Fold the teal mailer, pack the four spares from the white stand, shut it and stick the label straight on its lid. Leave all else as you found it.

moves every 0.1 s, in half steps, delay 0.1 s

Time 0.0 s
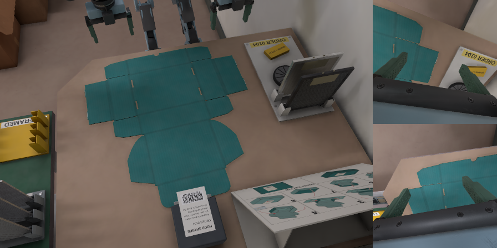C560 R438665431499600500595501533110e366621454 L537663445499600500595501532110e590640492

hold
B500498500
B501494500
B503487499
B505480499
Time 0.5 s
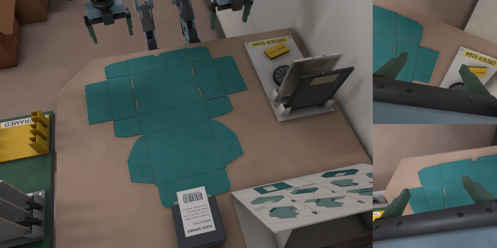C560 R437665430499600500595501533110e365621453 L536663444499600500595501532110e589640491

B506475499
B507471499
B507468499
B508466499
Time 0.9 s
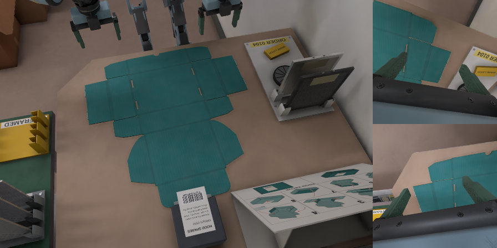C560 R427665424499600500595501532110e356621448 L526663438499600500595501532110e580640485

B508465498
B508466498
B507468499
B506471499
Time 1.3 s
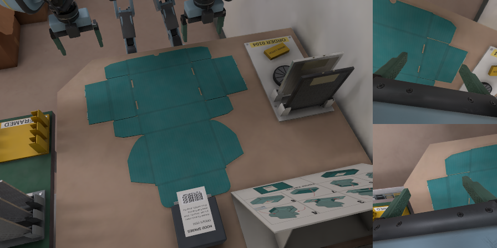C560 R413665416499600500595500532110e343621441 L512663429499600500595500532110e567640477

B505475499
B505480499
B504486499
B502493500
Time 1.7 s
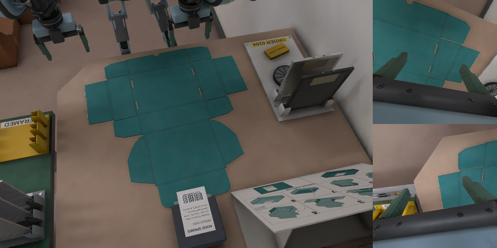C560 R403665411499600500595500532110e332621435 L503663424500600500595500531110e557640471

hold
hold
hold
hold
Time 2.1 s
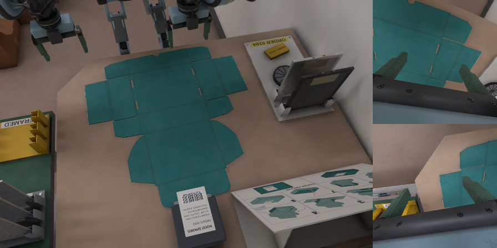C560 R403665411499600500595501532110e331621434 L502663424499600500595501531110e555639470

hold
R526516466500502497460 L525518473500502503460e518480508
R552532431502502496460 L549536447500502503460e532460515
R564542415502502496460 L564546434498502504460e530458513
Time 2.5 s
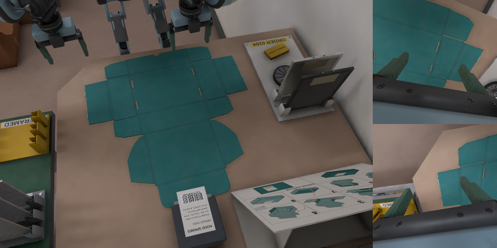C560 R406667406501600501595499531094e333621433 L505665420499600500595501531099e557638470

R564540415500502494460 L563544435498502504460e515482508
R563538417500502494469 L561542436498502504465e501500502
R563538417500502494500 L558542436497504505500e493506495
R564542415500504494500 L560544435497504505500
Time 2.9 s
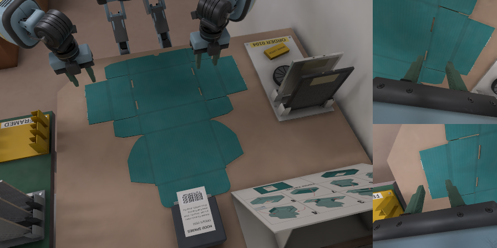C560 R420676388504600502595495529042e347625423 L519674406495600499596505529042e560633472

R564540415 L560542435498502504500
R563540417499502496500 L558542436498502504500
R561540418499502493500 L555544439498502504500
R553542430 L546546449497502503500
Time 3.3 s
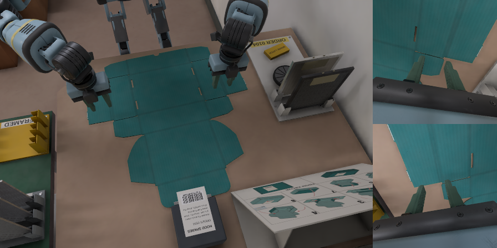C560 R433685370507600503596492527042e366629416 L532684392491600498596509527042e556635469

R542548445499502496500 L531550462498502501500
R528552468 L514550480498502501500
R512550487e524516500 L501546492
R503532497 L499528498
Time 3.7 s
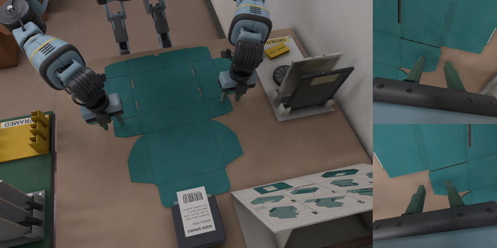C560 R441695361510599503596489526042e382634414 L538694386490599498596511526042e548637464

hold
R500502500
hold
L500502500
R500506500 L500504500
R500508500 L500508500
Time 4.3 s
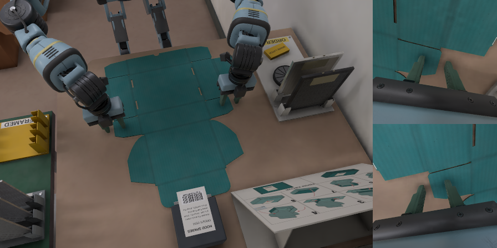C560 R441698360510599503596490526042e383635414 L537696386490599497596510526042e547639464

R500510500
hold
hold
R508508501 L490508498
R517508504 L482508494
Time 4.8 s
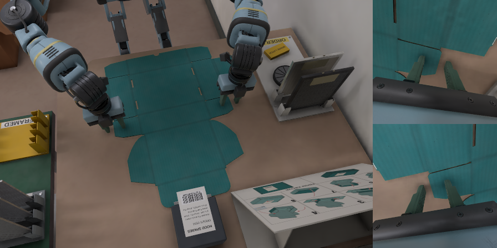C560 R441698360510599502596490526042e383635414 L537697386490599497596510526042e547639464

R524508506 L473506494
R528504508 L469504492
R524494506 L476494494
R514482504 L486482496
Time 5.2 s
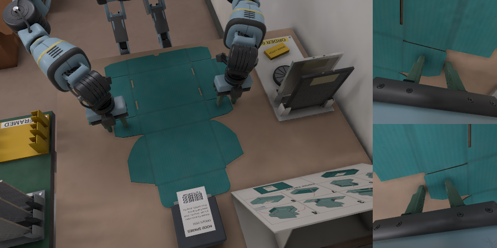C560 R444698361509600502596491526042e385635414 L534697385491600497596509526042e545639463

R518466506 L482466494
R523458509 L476456494
R533454511 L465452490
R543452513 L455452488
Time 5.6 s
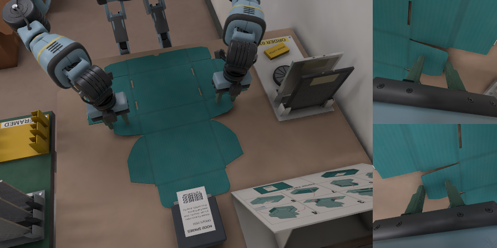C560 R445692361508600502596491526043e386633413 L533691384492600498596509527043e545636462

R554456517504498489500 L446456486498502510500
R563466517507498483500 L437466483496502517500
R570480519507500478500e518498500 L430480481494502524500
R575494522509500471500e511510501 L425494481492502531500
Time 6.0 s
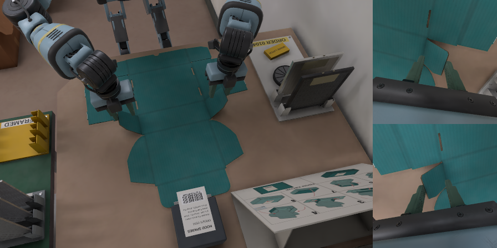C560 R453681363512599503596488526043e390628413 L526679382489599497596512527043e542631460

R575510522511498464500e504526502 L424510479492502536500
R571524521514498461500 L426524479493502541500
R564540519514500461500 L435542483491500542500
R556554515514500461500 L444554485491500542500
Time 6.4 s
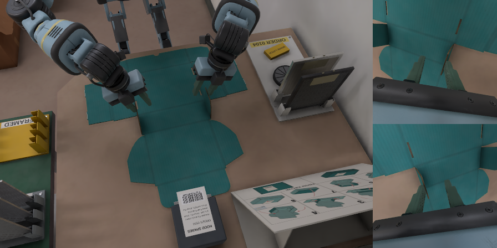C560 R468675367534594508590465525041e392629413 L511674378467594490591535524041e539632459

R550542509511500461500 L452542484490500540500
R539534511508500464500 L458534491490500535500
R528546510506500473500 L469546495491500526500
R520550504504500480500 L482550494494500518500
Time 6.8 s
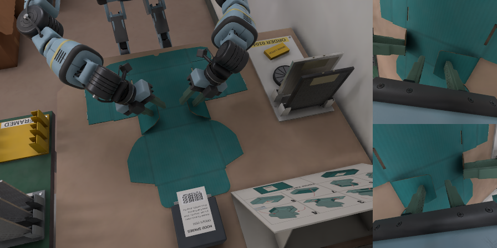C560 R478686370558580516577440521042e392642415 L500684376442580485577560521042e537643461

R511534501 L492534497498500510500
R500508500 L497508500
R490480498498500513500 L507482502504500486500
R478452496495500528500 L521452506509500474500e518456493
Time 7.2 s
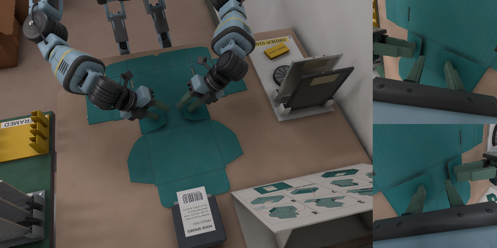C560 R480691371564575517572433520041e392647417 L498690375436575482572567519042e536647461

R460434490490500535500 L542434511510500465500
R445440489490500535500e490432485 L557438517508500464500
R444440490490500535500 L554440519510500465500
R446440499492500533500 L545440524509500468500
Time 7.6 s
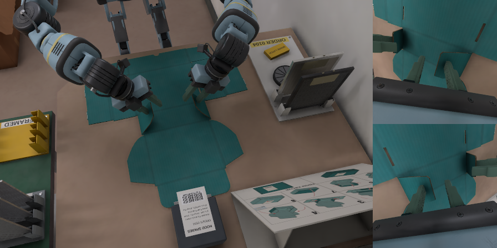C560 R472680369546588512585452523042e390635414 L506678377455588487585547523042e540637460

R442462524494500529500 L539462548508500472500
R436488548494500524500 L535488573506500476500
R432508562494500518500 L529510591506500482500
R431518573497500515500e417502511 L524520598505500485500e578522557
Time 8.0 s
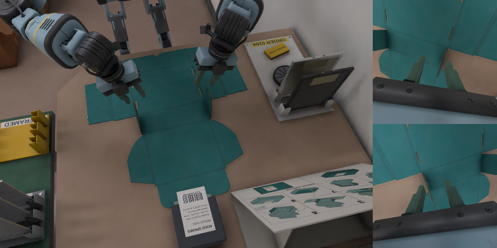C560 R460671373526596507593473525042e383627413 L515670387474596493593527525042e549633464

R433530579499500511500e418506515 L517530602505500490500
R439536582499500508500e422512520 L511534601503500495500
R443540581500500506500e427516523 L508538601503502495500
R445542583500500506500 L508542601503502495500
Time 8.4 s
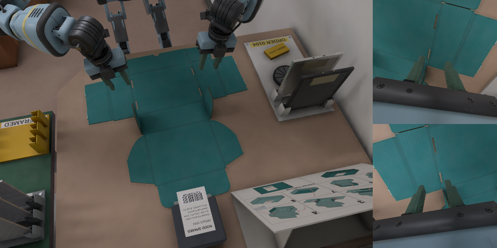C560 R445676389517598504595482526042e365629416 L519675408483598494595518526042e565638477

R445542583500500506500 L508540601505500496500
R443542581500500506500 L508540601503500497500
R445542580501500504500 L507542597502500496500
R449544576501500504500 L508544591502500496500
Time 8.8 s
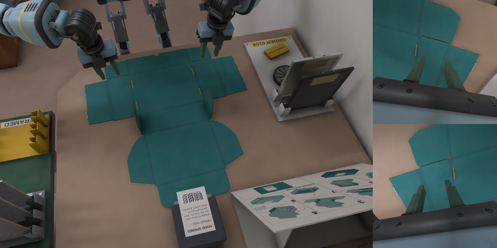C560 R433685407513599502596487526042e351632422 L521684430487599496596513526042e575643492

R465552557501500504500e470512521 L504550568503500497500
R487560530 L498560534
R498548510 L495550510
R501522502 L497522500
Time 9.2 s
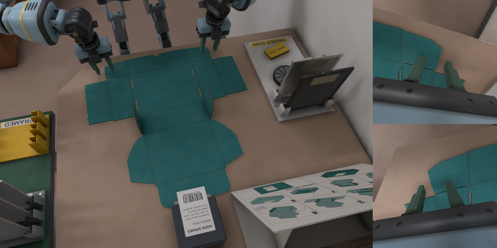C560 R425696419511599503596489526042e343636427 L521695444490599497596511526042e579648502

L499508498
hold
hold
R506512500 L493508498
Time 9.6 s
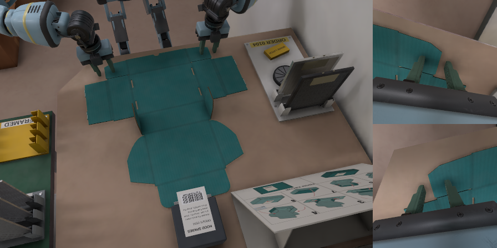C560 R425697420510599502596490526042e344637426 L521696445491600497596510527042e579649502

R514510504 L485506495
R522510507 L477506491
R529510509 L474506491500502503500
R528502508 L478498493
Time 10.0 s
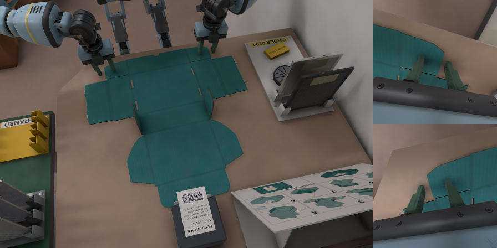C560 R426698420508600502596492526043e346637425 L519697444491600497596509527042e577649500

R522490507 L485486495
R520476504500500494500 L488472495e499484487
R522460504 L479460494
R531452508 L471454494
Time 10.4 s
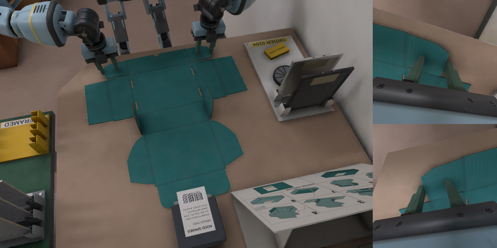C560 R429696421508600502596492525043e348637424 L518694443492600498596508527043e577648498

R540450510 L461452492
R550454512502498490500 L450456488498502510500
R558462515504498483500 L443462486497502515500
R568474518507500475500e523498490 L433474484494502524500
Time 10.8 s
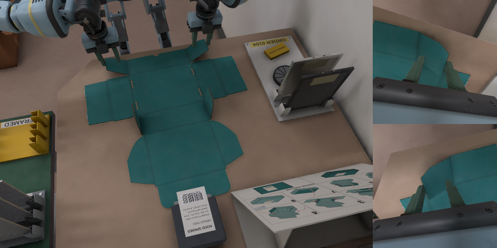C560 R433685422507600502596493526044e353633421 L513683442492600498596508527044e575644492

R575488519509500471500 L429490482492502531500
R579504521511498464500 L425504481492502536500
R576520521513498460500 L426518482493502541500
R570536519514500458500 L429534482493502543500
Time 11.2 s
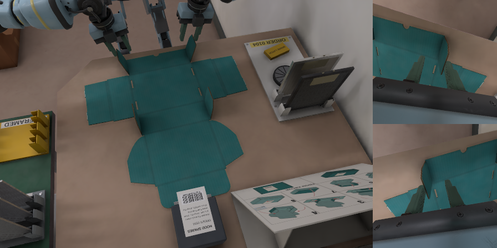C560 R446676425524597505594476525042e357632419 L500674439477597492594525525042e571644488

R561550516514500458500 L436548484493500543500
R555554511511500458500 L447556485493500541500
R545534509507500459500 L455536488489500536500
R533542511507500468500 L466542495489500530500
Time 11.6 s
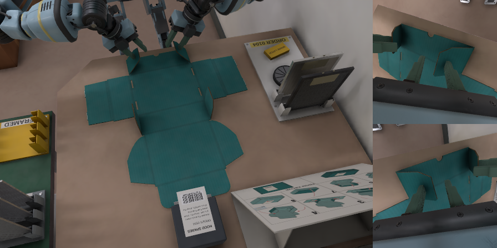C560 R459683429550586514583448522042e355643422 L487681435450586487583552523042e569656492

R524550506506500476500e489536520 L476548494493500525500
R514540501504500486500 L488540495497500515500
R504518499
R496494498498500507500 L504492502502500493500
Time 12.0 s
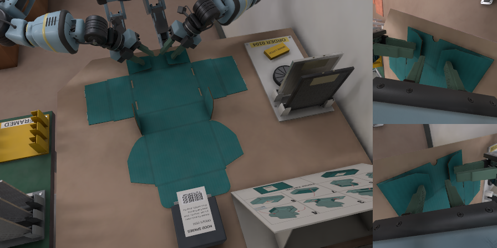C560 R464691430564575517572434519041e352650426 L482690434436575483572566519042e568664499

R485464495496500522500 L517462504507500478500e507458465
R465440490492500533500 L535440507508500467500
R447436488489500536500 L551438514508500464500
R446440483490500535500 L556440512510500465500
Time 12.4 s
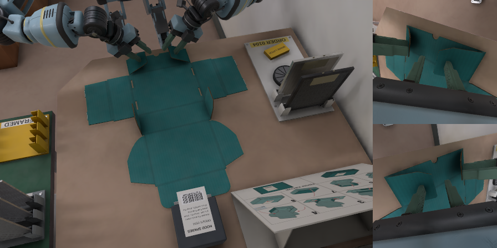C560 R460684429553583515580445522042e355644423 L486683435447583486581555522042e570657493

R451438477490500535500 L555438502510500465500
R455452454492500533500 L561454479509500468500
R457478423494500529500 L576480453508500472500
R450506409496500522500 L589506444506500476500
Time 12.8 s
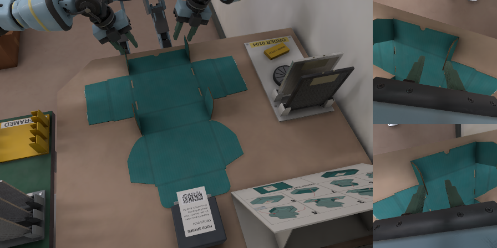C560 R450672423531595508591468525042e357632419 L498670435469595492591532525042e571644486

R441526414496500517500e480490507 L594524453504500483500
R430538423496500514500 L596538467502500487500
R428542433497500508500 L595544478502500490500
R425546438498500507500 L596548483501500492500
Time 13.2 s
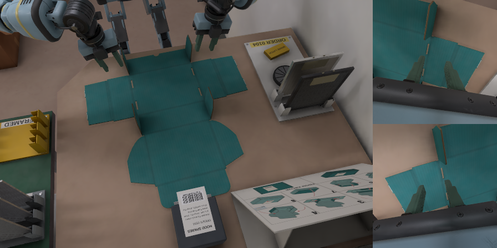C560 R437676404518598505595481526042e353630420 L518675425482598496595519525042e572641487

R425548438497500508500 L596548483502500493500e519500528
R426550439497500508500 L593550483502500493500e514500522
R430552441498502507500 L589552484502500493500e509502516
R451558458498502504500 L562558489500500494500
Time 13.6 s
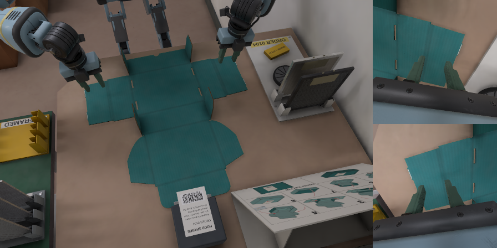C560 R421686391512599504596487526042e346632424 L539685421487599497596513526042e576642493

R479564479 L529562494
R496550493498500501500 L506550498
R502522499 L500522497
hold
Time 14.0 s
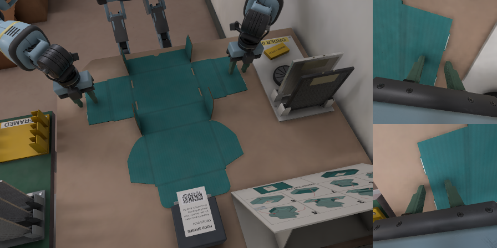C560 R415698385510599503596489525042e345636425 L547696420490599497596511526042e576645495

hold
R511510501 L490508495
R520510501 L481508493
R530508504500498497500 L472506490
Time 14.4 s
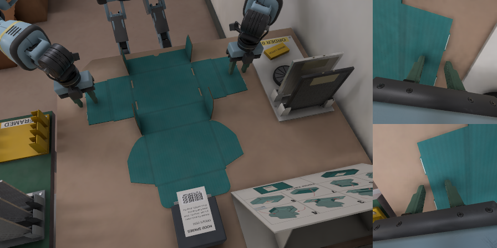C560 R415698385509600503596491525042e346636425 L547696420491600497596510526043e576645494

R535506504 L471504491
R527500503e510496494 L478498493500500503500
R518490503 L486488496
R520476504 L485476495
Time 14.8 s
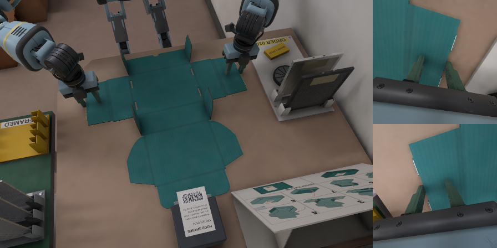C560 R417698385507600503596492526043e348636424 L544696419492600498596508527043e574645492

R521464506 L480466496
R528456508 L473458494
R536452511 L464452492
R544452514 L455452488
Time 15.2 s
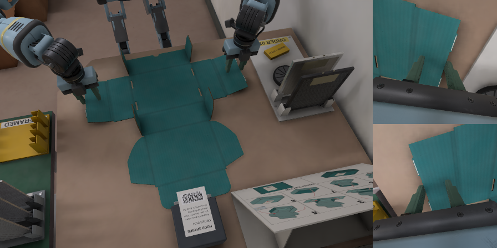C560 R419691385508600502596492526043e349633423 L544690418492600498596508527043e574643491

R550456515 L450456488
R543464513 L457464490
R526472509 L475472495
R496484501 L504484502
